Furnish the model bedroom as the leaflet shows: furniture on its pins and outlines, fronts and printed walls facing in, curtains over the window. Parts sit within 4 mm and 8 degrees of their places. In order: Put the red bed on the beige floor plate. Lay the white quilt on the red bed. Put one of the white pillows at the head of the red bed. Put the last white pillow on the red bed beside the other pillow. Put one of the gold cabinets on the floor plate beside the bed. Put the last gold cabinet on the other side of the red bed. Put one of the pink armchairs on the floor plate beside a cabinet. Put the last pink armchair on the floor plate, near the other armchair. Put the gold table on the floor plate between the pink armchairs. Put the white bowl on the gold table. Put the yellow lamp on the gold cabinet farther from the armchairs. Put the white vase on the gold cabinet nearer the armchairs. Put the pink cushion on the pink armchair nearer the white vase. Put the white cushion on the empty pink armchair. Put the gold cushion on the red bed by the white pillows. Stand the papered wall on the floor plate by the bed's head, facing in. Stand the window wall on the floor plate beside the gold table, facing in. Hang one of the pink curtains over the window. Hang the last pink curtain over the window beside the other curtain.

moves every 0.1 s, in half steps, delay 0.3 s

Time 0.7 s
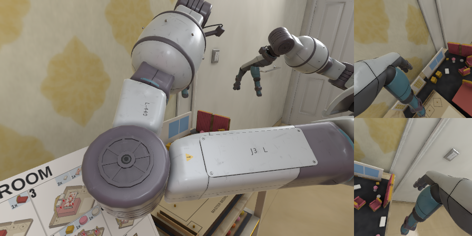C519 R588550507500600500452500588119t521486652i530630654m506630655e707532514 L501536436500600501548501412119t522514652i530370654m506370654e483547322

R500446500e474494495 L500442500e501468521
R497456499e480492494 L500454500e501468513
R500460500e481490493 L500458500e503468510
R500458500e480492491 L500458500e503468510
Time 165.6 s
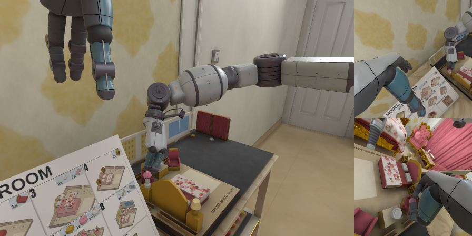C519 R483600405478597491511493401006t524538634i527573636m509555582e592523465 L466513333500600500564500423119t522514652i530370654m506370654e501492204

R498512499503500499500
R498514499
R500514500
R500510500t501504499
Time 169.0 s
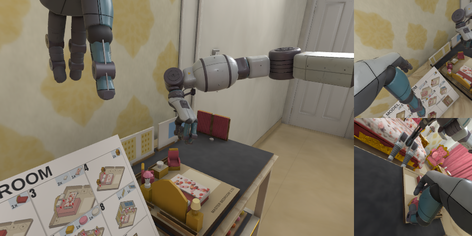C519 R512593448490599489543494410017t524532633i525585636m509554593e609517474 L466513333500600501564500423119t522514652i530370654m506370654e501492204

R566510597507478492500e519488507
R566508597506478494500e517490507
R565510594506478494500
R563516590505478491500
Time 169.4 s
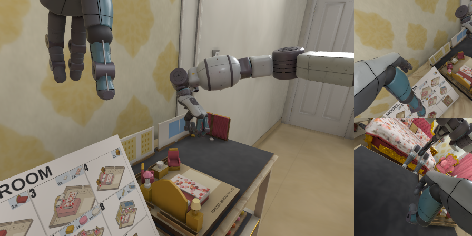C519 R526595467496599490557494418017t524532633i525585636m509554593e614516476 L466513333500600500564500423119t522514652i530370654m506370654e501492204

R560522587507478492500
R556530582506480494500e502490501
R551540574506482494500e497486498
R544550563506484494500e490500497
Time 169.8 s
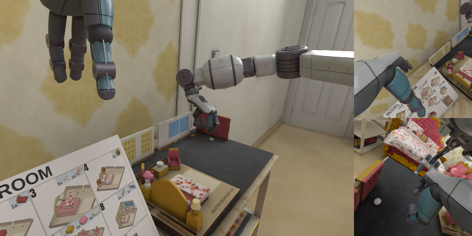C519 R539597486501600492568494427017t524532633i525585636m509554593e618515478 L466513333500600500564500423119t522514652i530370654m506370654e501492204

R533560547505488496500
R519562530504492498500
R510552515
R504528505
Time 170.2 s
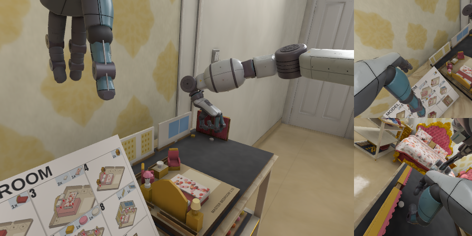C519 R549605500504600495576493436017t524532633i525585636m509554593e618515478 L466513333500600500564500423119t522514652i530370654m506370654e501492204

hold
R501500498
hold
R500504500
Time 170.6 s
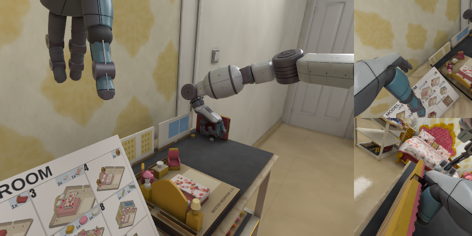C519 R551613504505600496578494437017t524532633i525585636m509554593e616520477 L466513333500600500564500423119t522514652i530370654m506370654e501492204

R499514502500498500500
R497524501t500502500i500498500
R497520501t500505500i501494500
R499508502502500501500
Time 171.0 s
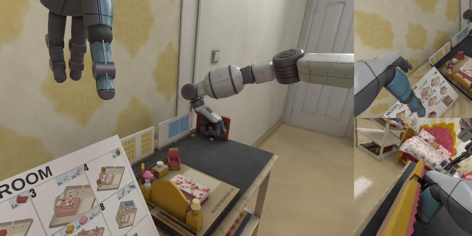C519 R551613504505600496578494437017t524532633i525585636m509554593e617520477 L466513333500600500564500423119t522514652i530370654m506370654e501492204

Ri501494500
Ri501495500
Rt500501500i501495500
Rt500502500i500495500
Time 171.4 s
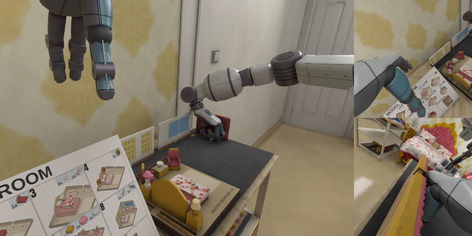C519 R550617504505600497578494438011t524536633i526579636m509554593e615522477 L466513333500600500564500423119t522514652i530370654m506370654e501492204

Rt500503500i500495500
Rt500499500i500499500
Rt500501499i500498498m500500498
Rt500502498i500497497m500499496
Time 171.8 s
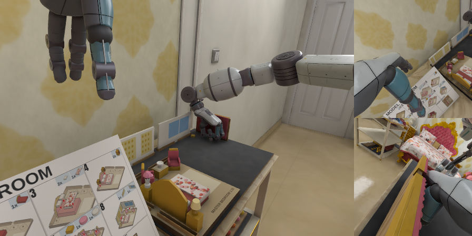C519 R550616504504600497578494438006t524538634i527574636m509554593e616522477 L466513333500600500564500423119t522514652i530370654m506370654e501492204

Rt500504498i500496498
Ri501496499m500500496
Rm500500496
Rm500500496
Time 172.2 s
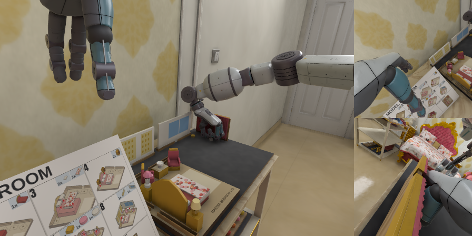C519 R550616504504600497578495438006t524537633i527573635m509554591e616521477 L466513333500600500564500423119t522514652i530370654m506370654e501492204

Rt501504499m500500496
R499488497
R495464492500498500500m500501497
R487442483500494500500
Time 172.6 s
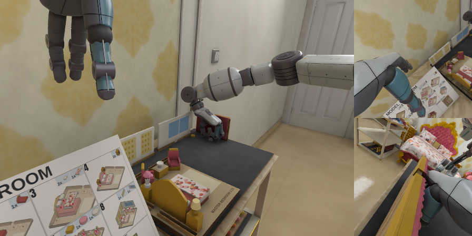C519 R550616504504600497578495438006t524537633i527573636m509554586e616521477 L466513333500600500564500423119t522514652i530370654m506370654e501492204

R477434463500488500500
R465436445500484500500
R456442432500480500500
R450450424498476499500e466462487
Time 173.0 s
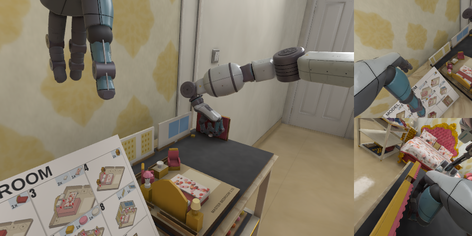C519 R549609501504600497580495440006t524537633i527573636m509555582e617518477 L466513333500600500564500423119t522514652i530370654m506370654e501492204

R444456418498474499500e452450479
R441460414498474499500e445442472
R442462410498474499500e446452470
R443462408500474500500e447466471
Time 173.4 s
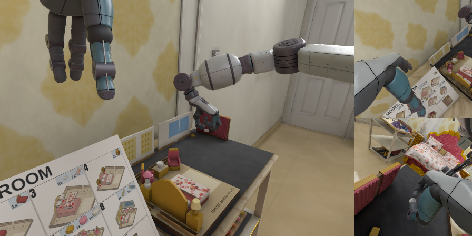C519 R540597487505600498588495453006t524537633i527573636m509555582e614510476 L466513333500600500564500423119t522514652i530370654m506370654e501492204

R442462410500472500500e445468467
R442464410500472500500e437454458
R442468410498474499500e433452451
R442472413500474500500e437466453
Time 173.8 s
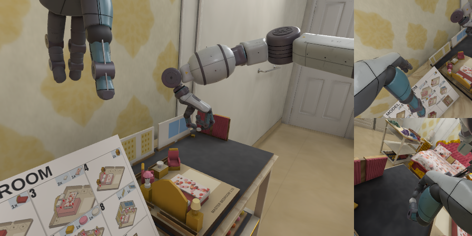C519 R528589469505600499595495470006t524537633i527573636m509555582e603500471 L466513333500600500564500423119t522514652i530370654m506370654e501492204

R444478414499474502500e442480457
R446490415497474501500
R447498417497476501500
R452518423500478500500
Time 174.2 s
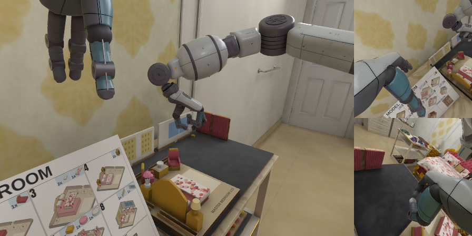C519 R517583451505600501599495489006t524537633i527573636m509555582e590492462 L466513333500600500564500423119t522514652i530370654m506370654e501492204

R459536436500480500500
R468554451500484500500
R481568470
R491568488501496503500e484552495
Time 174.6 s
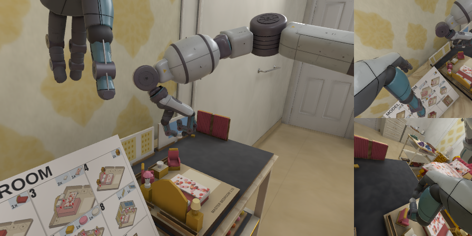C519 R507584435505600501600495506006t524537633i527573636m509555582e578492453 L466513333500600500564500423119t522514652i530370654m506370654e501492204

R498560499e495542501
R502542501e496532502
R501520498e500510500
R501506498500500500500
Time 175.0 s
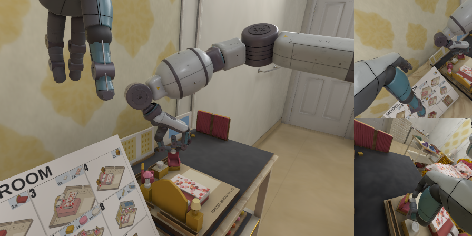C519 R503597430505600501599495512006t524537633i527573636m509555582e571501448 L466514333500600500564500423119t522514652i530370654m506370654e501492204

hold
hold
R499504502
R499510502498500499500
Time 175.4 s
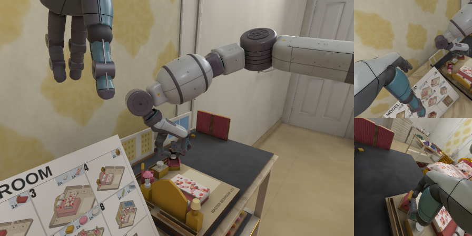C519 R503601430505600501599495512006t524537633i527573636m509555582e571504448 L466513333500600500564500423119t522514652i530370654m506370654e501491204

R500514500e501518503
R500514500e500526504
R500510500
hold
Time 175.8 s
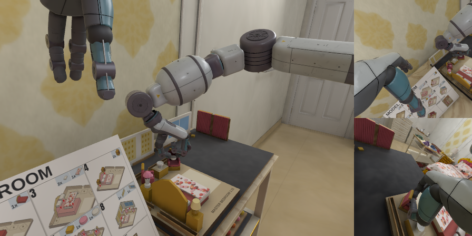C519 R503603430505600500599495512006t524537633i527573636m509555582e571505448 L466513333500600500564500423119t522514652i530370654m506370654e501491204

hold
hold
Rt500503499i500497498
Rt500501500i500499500
Rt500499500i500501500
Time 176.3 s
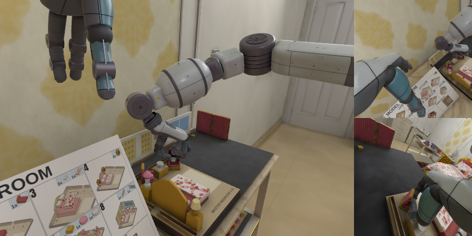C519 R503604430505600500599495512006t524538633i527573636m509555582e571508449 L466513333500600500564500423119t522514652i530370654m506370654e501492204

hold
Rt500498500i500501500
Ri500502500
Rt500495500i500504500
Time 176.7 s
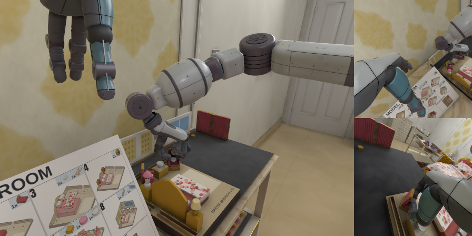C519 R503604430505600500599495512006t524537633i527574636m509555582e571508449 L466513333500600500564500423119t522514652i530370654m506370654e501492204

Rt500495501i499505501
Rt500495501i499505501
hold
R499498502
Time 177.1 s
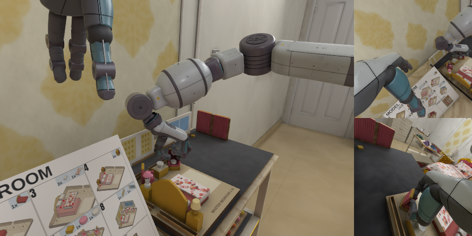C519 R503604430505600500599495512010t524535632i527576635m509555582e571508449 L466513333500600500564500423119t522514652i530370654m506370654e501492204

R501476505500498500500t500502501i499502500m500500511
R505452512500496500500t500503500i499504499m500500508
R509434531500488500500i500502499m500501508
R518434552500480500500m500500503
R524442574500472500500
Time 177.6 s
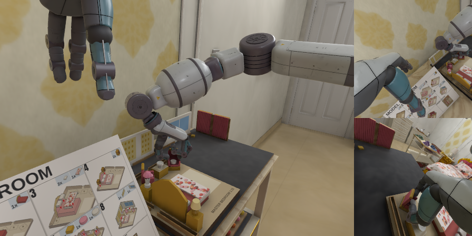C519 R503603430505600500599495512015t524532633i526580636m509554584e571507449 L466514333500600500564500423119t522514652i530370654m506370654e501492204

R530452587500468500500
R531462597500464500500
R532468603501462498500e555458533
R535470606503460499500e560458533
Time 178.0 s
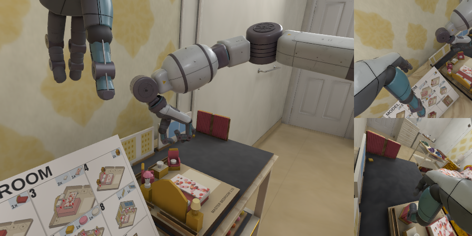C519 R506590440505600501597495525013t524535633i526582635m509554593e578498454 L466513333500600501564500423119t522514652i530370654m506370654e501492204

R534470608502460501500e566460534
R536474607502458501500e569462533
R536474607502458501500
R536478607502460501500
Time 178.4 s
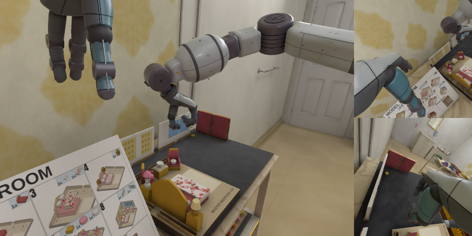C519 R512583460505600502587495549013t524535633i526582635m509554593e589489461 L466513333500600501564500423119t522514652i530370654m506370654e501492204

R533486605502462501500
R532494603502462501500
R533502598502462501500
R531516593503464502500
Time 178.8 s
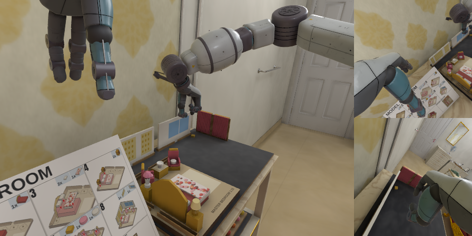C519 R520577482504600503569495572013t524535633i526582635m509554593e604483467 L466513333500600501564500423119t522514652i530370654m506370654e501492204

R527534583503468502500
R521554566501476503500e534522518
R515568546501482503500
R506576525e506544513
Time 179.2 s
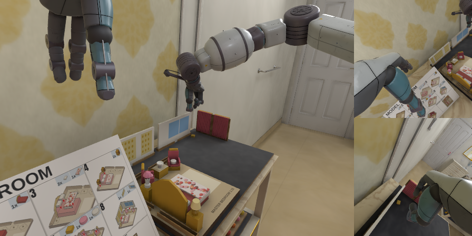C519 R526578502503600504548495587013t524535633i526582635m509554593e618482473 L466513333500600501564500423119t522514652i530370654m506370654e501492204

R503578511502496501500e504568516 Le500500500
R501580503e499572513
R500580500e491556507
R498568499e487540502
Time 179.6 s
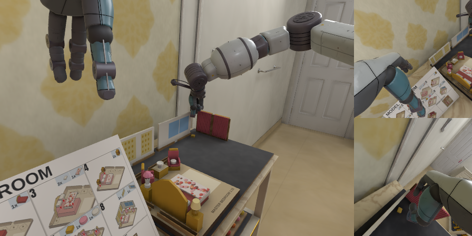C519 R529590513502600505536495593013t524535633i526582635m509554593e623488476 L466513333500600500564500423119t522514652i530370654m506370654e501492204

R499556497e488530500
R500534500e497520501
hold
R500500500
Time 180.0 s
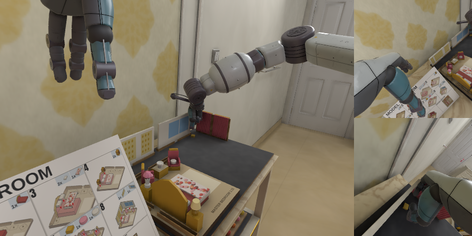C519 R529605513502600505536495593013t524535633i526582635m509554593e621500478 L466513333500600500564500423119t522514652i530370654m506370654e501492204

hold
hold
hold
R500476500
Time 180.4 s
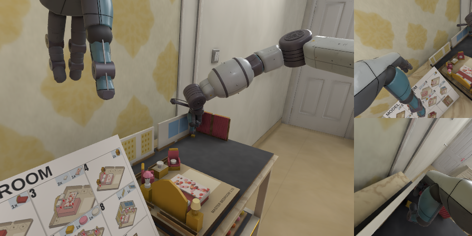C519 R529609513502600505536494593013t524535633i526582635m509554593e620502478 L466513333500600500564500423119t522514652i530370654m506370654e501491204

R500448500
R499420502
R500410500
R500400500
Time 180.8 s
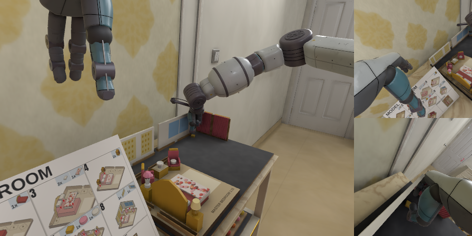C519 R529606513502600505536494593013t524535633i526582635m509554593e621502478 L466514333500600500564500423119t522514652i530370654m506370654e501491204

R500404500e517446494
R499422502e513456494
R499442502e508470495
R500470500e504486498
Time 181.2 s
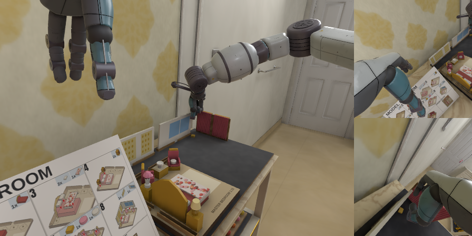C519 R529588513501600506536494593013t524535633i526582635m509554593e625492478 L466513333500600500564500423119t522514652i530370654m506370654e501491204

R500488500e501492498
hold
hold
hold
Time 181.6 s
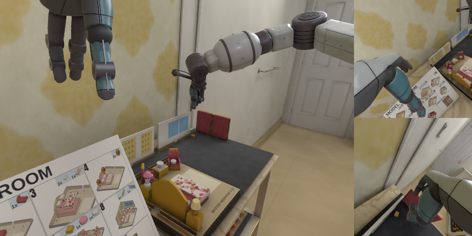C519 R529578513501600505536494593013t524535633i526582635m509554593e627485477 L466513333500600500564500423119t522514652i530370654m506370654e501491204

Rt503501501i499503502m500500501
Rt528515503i498524509m499502518
Rt552537495i501555508m497531552
Rt556558479i504575494m496593555
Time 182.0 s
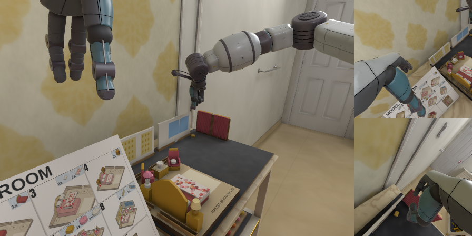C519 R529578513502600505536494593013t524535633i526582635m509554593e627485477 L466513333500600500564500423119t522514652i530370654m506370654e501492204

Rt533568463i511565480m499630513
Rt499561460i511540477m501604480
Rt486540472i508517486
R500500500t486518487i504501499m500506495
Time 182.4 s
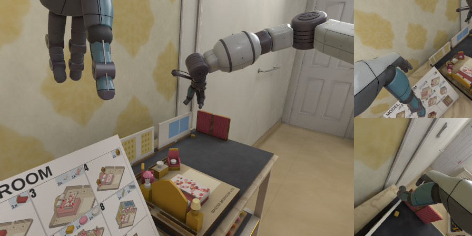C519 R529578513502600505536494593032t583577625i527649641m505611656e627485477 L466513333500600500564500423119t522514652i530370654m506370654e501492204

Rt494499504i502490509m500477516
Rt493486517i503479518m500408524
Rt485477523i503476518m501371479
Rt474475519i502474516m501396435
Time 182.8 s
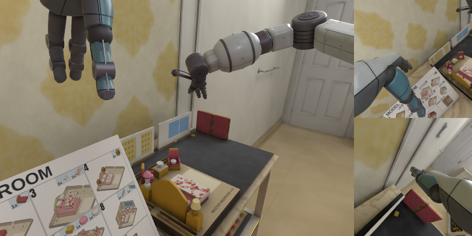C519 R529578513502600505536494593031t575628591i537673624m506685630e627485477 L466513333500600500564500423119t522514652i530370654m506370654e501492204

Rt476482511m501452434
Ri500490505
Rt496497500i500495502m500499492
Rt500498500m500501494
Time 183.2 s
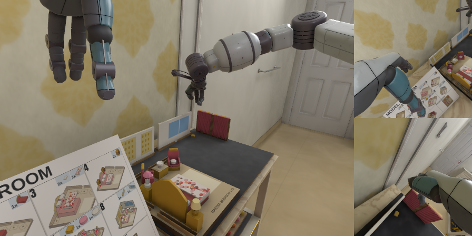C519 R529578513502600505536494593000t553603615i540643646m507551602e627485477 L466513333500600500564500423119t522514652i530370654m506370654e501492204

R498488496500502500500t500498500m500501495
R492466486500506500500
R482450468500514500500
R470454445500524500500
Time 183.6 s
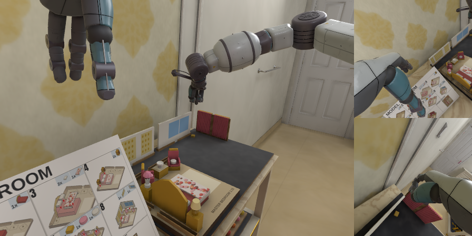C519 R529578513502600505536494593000t545597617i540636649m507550582e627485477 L466513333500600500564500423119t522514652i530370654m506370654e501492204

R459470425498532499500
R450484412497538501500
R445498407497540501500e410508468
R444506402497542498500e403508459
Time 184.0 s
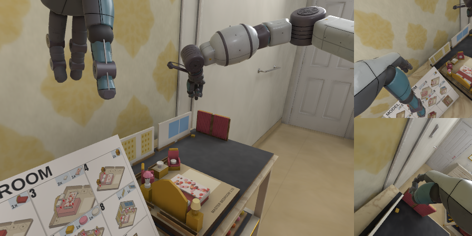C519 R525569505501600505547495588000t544596617i540636649m507550580e623482475 L467513333500600500564500423119t522514652i530370654m506370654e501492204

R443508399497542498500e397492446
R443510396498544499500e401498444
R442506398497544501500e409512449
R444512398497544501500e418530454
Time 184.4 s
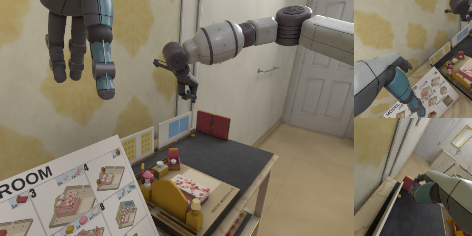C519 R515568486502600503570496572000t544596617i540636649m507550580e606482468 L466514333500600500564500423119t522514652i530370654m506370654e501492204

R446514403497542501500e419532452
R447518404497542501500
R448518407497540501500
R450524408497540501500e437554458
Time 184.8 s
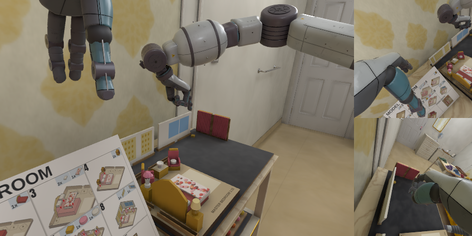C519 R503570466501600502588498547000t544596617i540636649m507550580e588484458 L466513333500600500564500423119t522514652i530370654m506370654e501492204

R452528412497538501500e447566464
R455536418499536502500e454574468
R459542427499532502500e457572467
R463552432499528502500e462566466
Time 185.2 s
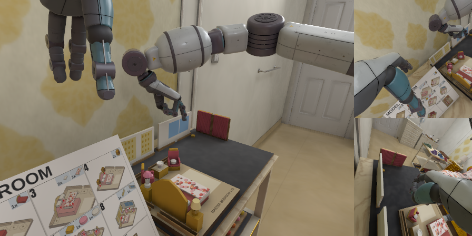C519 R493574447501600501598499521000t544596617i540636649m507550580e574492449 L466514333500600500564500423119t522514652i530370654m506370654e501491204

R469558442499524502500e469570470
R475568455499520502500e476568474
R485572470499514502500
R492562486
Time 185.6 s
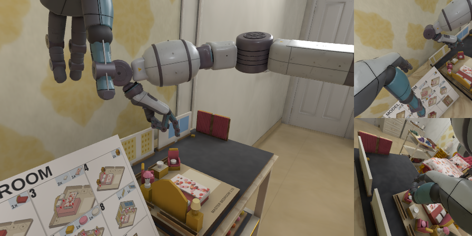C519 R485583432500600500600500499000t544596617i540636649m507550580e565506442 L466513333500600500564500423119t522514652i530370654m506370654e501492204

R499544495e498536496
R501522498500500500500
hold
hold
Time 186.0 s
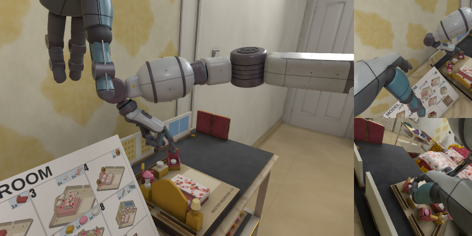C519 R482596427500600500600500491000t544596617i540636649m507550580e561518437 L466513333500600500564500423119t522514652i530370654m506370654e501492204

hold
R498510499
R497518498499500502500
R498520496
R499514497
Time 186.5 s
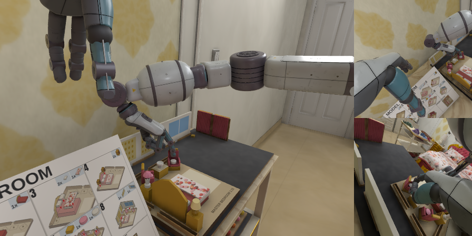C519 R482597426500600500600500491000t544596617i540636649m507550580e561521437 L466513333500600500564500423119t522514652i530370654m506370654e501492204

R501510498
R500506500
Ri500499501
hold
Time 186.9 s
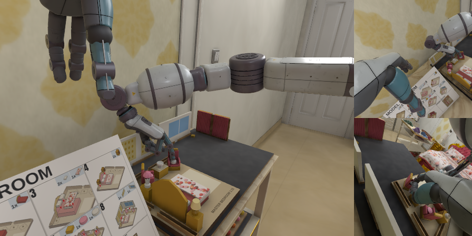C519 R482601426499600500600501491000t544596617i540636649m507550580e561523437 L466513333500600500564500423119t522514652i530370654m506370654e501492204

R499502502
R501502503i500500501
R502502504
R501502505
